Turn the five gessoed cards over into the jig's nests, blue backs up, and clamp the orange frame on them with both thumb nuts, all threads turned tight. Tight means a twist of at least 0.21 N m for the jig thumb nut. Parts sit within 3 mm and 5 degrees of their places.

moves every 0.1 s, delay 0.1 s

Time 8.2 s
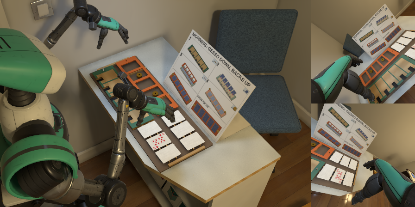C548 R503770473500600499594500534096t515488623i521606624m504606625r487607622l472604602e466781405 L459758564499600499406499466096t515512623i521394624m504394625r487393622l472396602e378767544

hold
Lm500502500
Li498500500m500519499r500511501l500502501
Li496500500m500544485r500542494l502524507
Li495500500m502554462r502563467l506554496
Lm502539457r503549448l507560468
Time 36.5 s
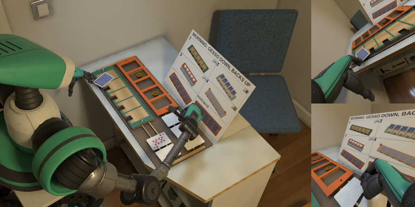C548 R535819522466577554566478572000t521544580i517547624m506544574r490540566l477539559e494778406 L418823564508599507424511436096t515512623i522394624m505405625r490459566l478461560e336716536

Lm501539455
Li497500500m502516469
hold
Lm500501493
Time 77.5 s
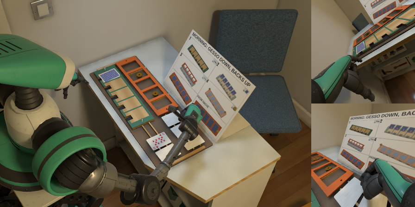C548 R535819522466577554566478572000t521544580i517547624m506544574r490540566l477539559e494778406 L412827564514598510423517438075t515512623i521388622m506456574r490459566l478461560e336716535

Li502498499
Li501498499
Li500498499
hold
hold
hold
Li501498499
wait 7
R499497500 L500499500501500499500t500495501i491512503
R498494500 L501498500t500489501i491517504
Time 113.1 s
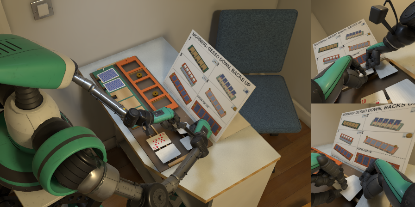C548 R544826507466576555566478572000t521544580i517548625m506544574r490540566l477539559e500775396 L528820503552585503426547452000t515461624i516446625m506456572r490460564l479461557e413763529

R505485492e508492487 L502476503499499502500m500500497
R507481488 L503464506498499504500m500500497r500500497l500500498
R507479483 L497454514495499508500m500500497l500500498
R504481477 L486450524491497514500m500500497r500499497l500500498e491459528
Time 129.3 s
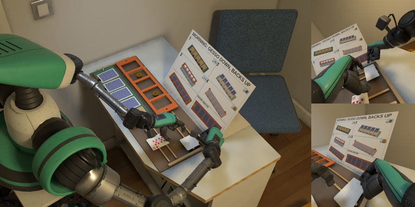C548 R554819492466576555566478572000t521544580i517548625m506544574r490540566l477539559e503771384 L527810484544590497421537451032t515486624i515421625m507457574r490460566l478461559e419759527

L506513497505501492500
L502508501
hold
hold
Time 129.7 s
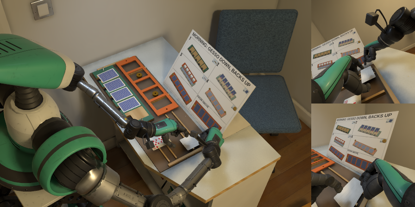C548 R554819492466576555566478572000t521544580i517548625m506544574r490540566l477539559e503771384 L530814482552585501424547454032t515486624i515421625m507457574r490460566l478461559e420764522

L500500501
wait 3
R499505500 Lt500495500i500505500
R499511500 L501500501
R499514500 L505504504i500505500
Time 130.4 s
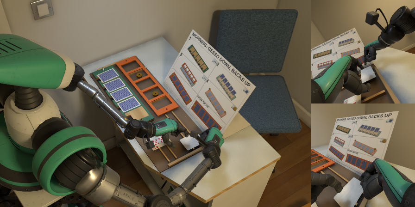C548 R554820492466577555566478572000t521544580i517548625m506544574r490540566l477539559e503771385 L530815483552585501424547454030t515485624i515422625m507457574r490460566l478461559e420764522

R500512500 L510508507t500496500i500504500
R500510500 L513511509i500504500
R500508500 L514510509t500496500i500504500e508499494
R499504500 L512507507t500496500i500504500e508498495
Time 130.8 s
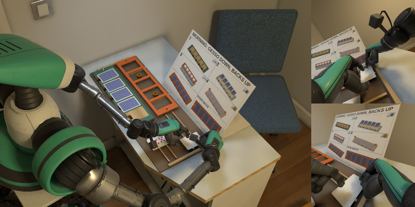C548 R554825491466576555566478572000t521544580i517548625m506544574r490540566l477539559e501773387 L533817485552585502424547454022t515479624i515428625m507457574r490460566l478461559e421765521

L508504506500499500500t500496500i500504500e506498496
L504502503t500496500i500504500
Lt500496500i500504500
R500500500 Lt500496500i500505500
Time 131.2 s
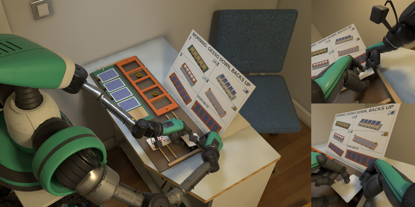C548 R554826491466576555566478572000t521544580i517548625m506544574r490540566l477539559e501773387 L537820487552585502425547454015t515475624i515433625m507457574r490460566l478461559e424764519

Lt500496500i500505500
Lt500496500i500505500
Lt500496500i501505500
Lt500496500i501505500
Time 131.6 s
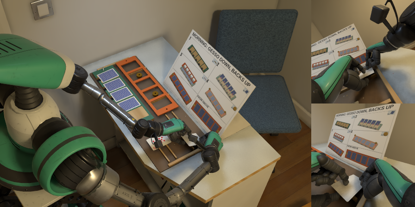C548 R554826491466576555566478572000t521544580i517548625m506544574r490540566l477539559e501773388 L537820487552585502425547454007t515470624i515439625m507457574r490460566l478461559e424764519

Lt500496500i501505500
Lt499496500i500505500
Lt499496500i500505500
Lt500495500i501505500
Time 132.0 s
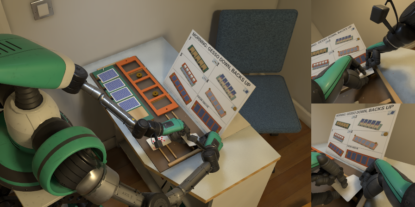C548 R554826491466576555566478572000t521544580i517548625m506544574r490540566l477539559e501773388 L537820487552585502425547454000t515465624i516444626m507457574r490460566l478461559e424764519

Lt501497499i501504499
Lt501493497i501508496m500500498r500500499l501500499
Lt501489496i501511495m500500497r500500497l501500497
Lt501488496m500500497
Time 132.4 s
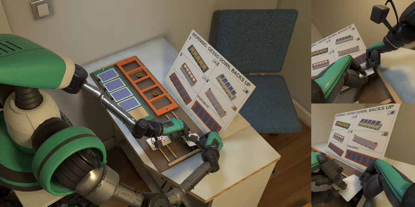C548 R554826491466577555566478572000t521544580i517548625m506544574r490540566l477539559e501773388 L537820487552585502425547454000t515464624i517447626m507457573r490460566l479461559e424764519

R500497498 L500495500t501490497m500500497r500500497l501500497
R502491496 L501487501m500500497r500500497
R504485493 L503474503499500502500i502511496m500500497l500500498
R506481490e507491485 L503460506498499504500m500500497r500500497l500500498e503480515
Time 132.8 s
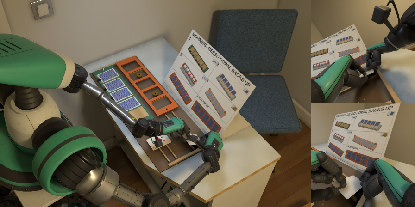C548 R554825491466577555566478572000t521544580i517548625m506544574r490540566l477539559e501773386 L537818488552585502425547454000t515461624i517448625m507457569r491460562l480461556e424763519

R506479485499500499500 L497451513494498509500e502470523
R504477481497500498500 L485450522490496517500t501491497m500500497r500499497l500499498
R498477479493500496500 L470461530486495524500
R489478479490500494500 L457478535484495529500
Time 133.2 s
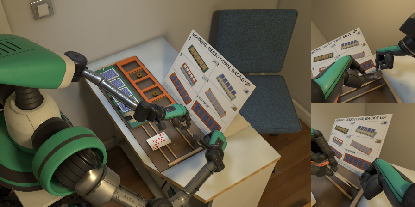C548 R556816485467578554566478572000t521544580i517548625m506544574r490540566l477539559e504769379 L535801493541591497422534448000t515460623i517450625m507457566r491460558l479461553e424753528

R482478480488500492500 L448494540482494531500m500499498r499499499l500499499e474477528
R478478482486500491500 L443503544482494531500e471482525
R477479483485499491500 L440509547482494530500e469487521
R476480484485499492500 L440513547483495529500t502492498m500499499r500499499l500499499
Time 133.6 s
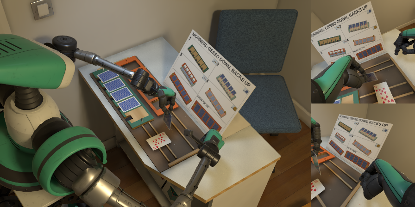C548 R552809478475587543565482574000t521544580i517548625m506544574r490540566l477539559e507759365 L518796505509597479421495439000t515460623i517450625m507456563r490459557l479459552e414744539

R475481484485500492500 L446516543485495526500
R474482484484500491500 L455519536487496522500
R474484486484500491500 L467519527490497517500
R474488488485500491500 L478517518494498512500
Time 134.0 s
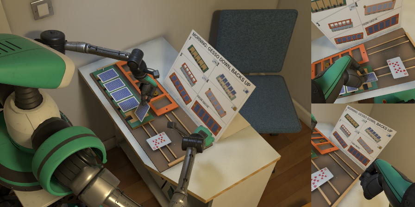C548 R541801469488597521563491577000t521544580i517548625m506544574r490540566l477539559e508752359 L492802523475586456436451440000t515460624i517449625m507455562r490458556l478458551e403743544

R476495492487500492500 L488511510497499507500
R480502497490500494500 L495505504499499503500
R486506502493500497500
R491507504
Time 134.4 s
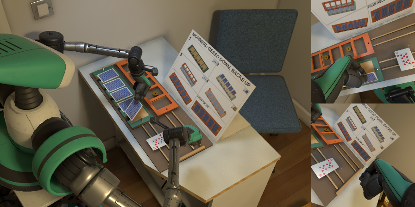C548 R532799465499600504563498578000t521544580i517548625m506544574r490540566l477539559e508751359 L486807527466580450444440443000t515460624i517449625m507455562r490458556l478458551e402744544

R496505503
R499503501
hold
hold
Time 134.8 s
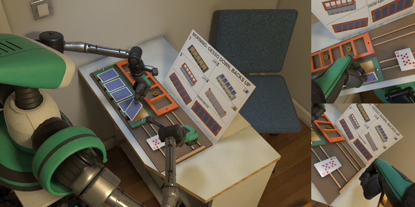C548 R530801466500600500562500578000t521544580i517548625m506544574r490540566l477539559e508753361 L486807527466580450444441442000t515460624i517449625m507455562r490458556l478458551e402744544

hold
L500503501499501500500
L501506503499502500500
L501508503499502500500
L500507501
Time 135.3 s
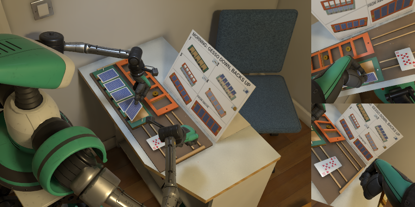C548 R530801466500600500562500578000t521544580i517548625m506544574r490540566l477539559e508753361 L486808528466580450443440444000t515460624i517449625m507455562r490458556l478458551e403744544

L499505500
L499503500
L499501500
L498501499
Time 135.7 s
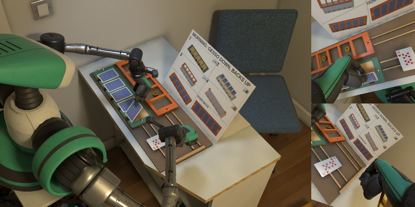C548 R530801466500600500562500578000t521544580i517548625m506544574r490540566l477539559e508753361 L486810528465579450443440444000t515460624i517449625m507455562r490458556l478458551e403745543

hold
hold
hold
L501501500t501496499i500504499
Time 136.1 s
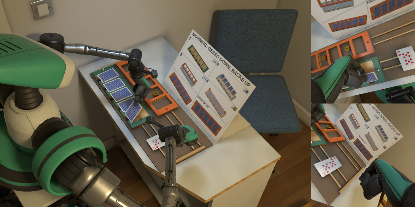C548 R530801466500600500562500578000t521544580i517548625m506544574r490540566l477539559e508753361 L485811528465579450443440444000t515460624i517449625m507455562r490458556l478458551e402745543

L502502501t499500500i500501500
L504506501t500501500i500499500
L506509502t500502500i500499499
L507512503t501502500i500498500
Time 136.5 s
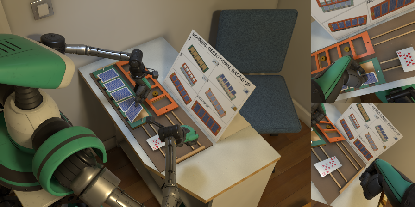C548 R530801466500600500562500578000t521544580i517548625m506544574r490540566l477539559e508753361 L487812528465579450443440444000t515461624i517448625m507455562r490458556l478458551e403746543

L508513504t501503500i500497500
L509513505t500509500i499490500m500501504r500500503l500501503
L509511505t500514500i499484500r500501504
L509507505t500518500i499481500m500501508r500503504l501502506
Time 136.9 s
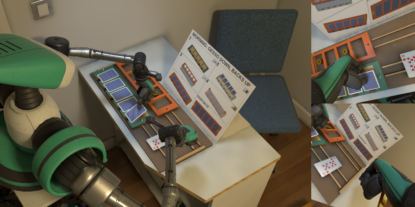C548 R530801466500600500562500578000t521544580i517548625m506544574r490540566l477539559e508753361 L490817530465579450443440445004t515468624i516441625m507456565r490458558l478459552e407748541

L509503505t500516500i499483500m500500505r500501505l500501503
L508499504t500509500m499500506r500501504l500500503
L506495503t500504500r500499503l500500502
L505485502502502497500m500500503r500500502e499491505
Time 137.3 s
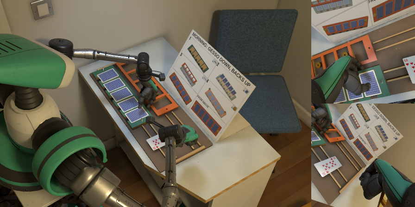C548 R530801466500600500562500578000t521544580i517548625m506544574r490540566l477539559e508753361 L493818532465579450443440445031t515485624i515422625m506456572r490460563l478460557e411748538

L505475503505505494500r500500502
L507469509509508490500l501500501
R499499500 L510469514512511487500
L514476520515514484500
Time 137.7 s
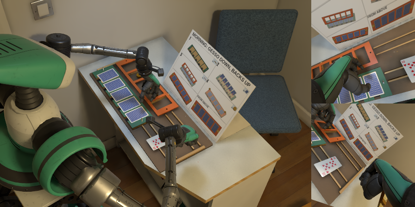C548 R530801466500600500562500578000t521544580i517548625m506544574r490540566l477539559e509754361 L496809535470586460433451445032t515486624i515421625m506456574r490460566l479460559e409744541

L517484524517516482500l500501501
L517491524516515482500
L514494521515514483500
L510497515512511486500
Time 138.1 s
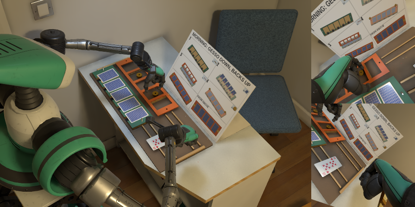C548 R530801466500600500562500578000t521544580i517548625m506544574r490540566l477539559e509754361 L503803545486598485414480453032t515486624i515421625m506456574r490460566l479461560e404742544

L506498510510509489500e488498504
L503499505507506492500
L501499502505504495500
L500500500502502497500
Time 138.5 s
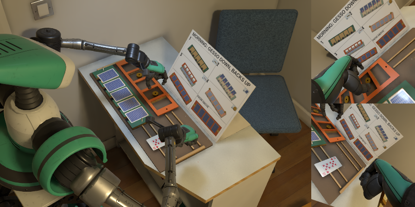C548 R530801466500600500562500578000t521544580i517548625m506544574r490540566l477539559e509754361 L506803549499600499407498462032t515486624i515421625m506456574r490460566l479461560e400741546

hold
hold
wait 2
Lt500506501i500491500m499499505r500500501
Lt499523500i502474496m498490522r499501512l500501505
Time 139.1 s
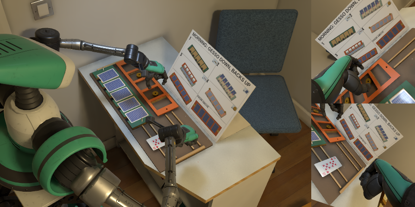C548 R530801466500600500562500578000t521544580i517548625m506544574r490540566l477539559e509754361 L506803549500600500407500463032t515486624i515421625m506456574r490460566l479461560e398742546

Lt499537492i504462488m497456539r497477541l499493529
Lt498538484i505466486m498424528r495435545l495459544
Lt498527484i504477488m499427508r498412520l490421522
Lt501514489i502487492m502457493l490426494
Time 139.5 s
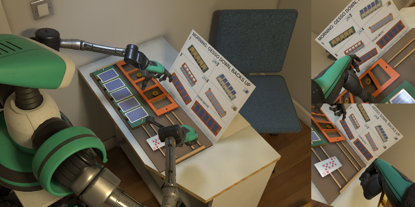C548 R530801466500600500562500578000t521544580i517548625m506544574r490540566l477539559e509754361 L506803549500600499407500463096t514522618i519383615m502413615r487436609l477452593e398742546

Li501494496m501485494l497460481
Lt502502497r501492495l501489490
Ll501494493
Rt499500508i499509502m500499504 Ll500496496
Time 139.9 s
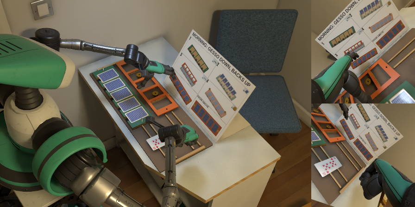C548 R530801466500600500562500578000t521544580i517548625m506544574r490540566l477539559e509754361 L506803549500600499407500463096t515536607i521371607m504370608r487371606l469379589e398742546

Rt498491530i500527505m499505523
Rt495467542i501540503m499528544l501500500
Rt495449532i506543498m500552543
Rt497456513i506530496m501554524l501500500
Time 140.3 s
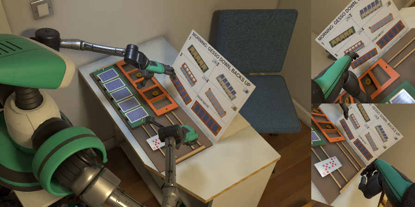C548 R530801466500600500562500578013t519534611i517574629m505550601r490540566l478539559e509754361 L506803549500600499407500463096t515536606i521371607m504370608r488369604l469375584e398742546

Rt499474499i505517496m502532505
Rm501515500
hold
Rm500503500
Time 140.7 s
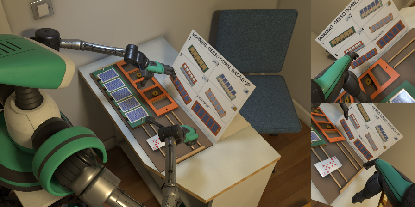C548 R530801466500600500562500578096t516490623i523605625m506603625r490540566l478539559e509754361 L506803549500600499407500463096t515536606i521371607m504370608r488369604l469375584e398742546

hold
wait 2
B502500507
B507501523
B514502541
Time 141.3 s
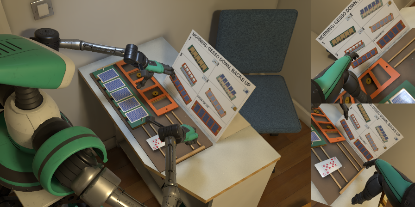C548 R530801467500600500562500578096t515488623i524606624m506606625r490540566l479539559e509754362 L506803550500600500407500463096t515536606i521371607m504370608r488369604l469375584e398742546

B517503552
B517503553
L500501501 B514502544
R499498498500500499500 B509501526
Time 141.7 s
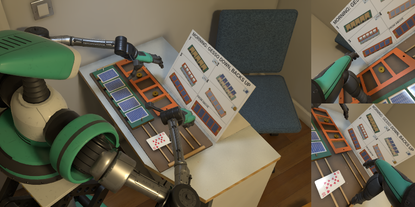C548 R528801490500600500550500587096t515488623i524606624m506606625r490540566l479539559e521754380 L492803568500600499413500450096t515536606i521371607m504370608r488369604l469375584e387742548

hold
hold
hold
hold
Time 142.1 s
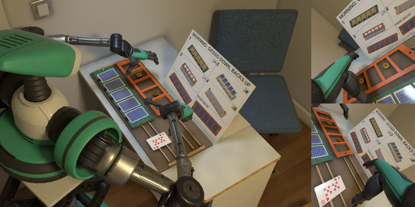C548 R527801493501600500548499588096t515488623i524606624m506606625r490540566l479539559e524754387 L489803571501600500415500447096t515536606i521371607m504370608r488369604l469375584e383742548

hold
hold
hold
hold
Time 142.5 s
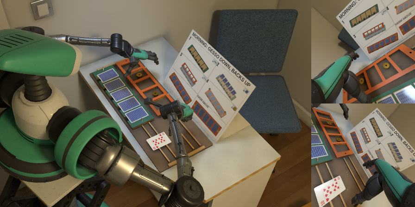C548 R527801494501600500548500588096t515488623i524606624m506606625r490540566l479539559e524754387 L489803571500600499415500447096t515536606i521371607m504370608r488369604l469375584e383742548

hold
hold
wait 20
L502504501t500495506i500506505m500505505r500505505l501504505
L505509503499500500500t500489509i500511509m500511509r500511509l502509509
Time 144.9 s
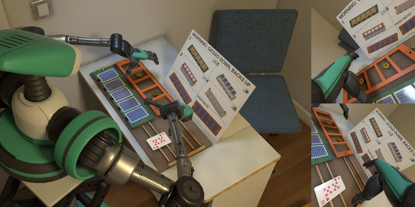C548 R527801493501600500548499588096t515488623i524606624m506606625r490540566l479539559e524754386 L489803571501600500415500447096t515536606i521371607m504370608r488369604l469375584e383742548

L508517505t500489509i500512510m500512510r500512510l502510510
L509522507499500499500t500491506i500505504m500506504r500505504l501505505
L508524506t500494503i500505503m500505503r500505504l501502502
L506522504t500502499i500503501m500501500l500502502
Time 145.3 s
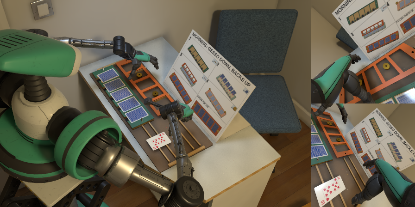C548 R527801493501600500548499588096t515488623i524606624m506606625r490540566l479539559e524754386 L492809573501600498415500448096t515525616i521382617m504381618r488381614l472385594e387744547

L503518502t500507496i500503502m500502502r500503502l500501501
L501512501t500501500l500502501
L500506501t500497502m500502501l500501501
Lt500496502
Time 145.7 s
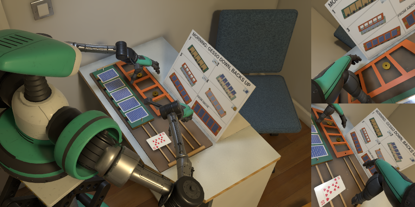C548 R527801493501600500548499588096t515488623i524606624m506606625r490540566l479539559e524754386 L493816574501600498415500447096t515527615i521385619m504383620r488384616l472387596e390748546

Lt500497501
Lt499500500
Lt501499500
L500499500499500500500t500499500
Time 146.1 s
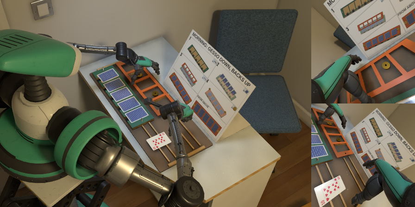C548 R527801493501600500548499588096t515488623i524606624m506606625r490540566l479539559e524754386 L493817574501600498415500448096t515522617i521386619m504385620r488384617l472387596e390748545

hold
Lt501500500
Lt501500500
hold
Lt499500500
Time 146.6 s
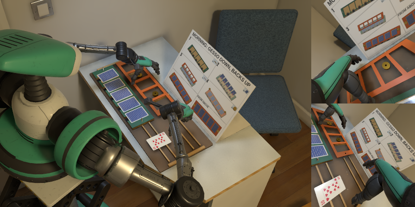C548 R527801493501600500548499588096t515488623i524606624m506606625r490540566l479539559e524754386 L493817574501600497415500448096t516521618i521386619m504385620r488384617l472387596e391748545

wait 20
L500507499501500500500
L500515498502500501500
L500520498
L501519499
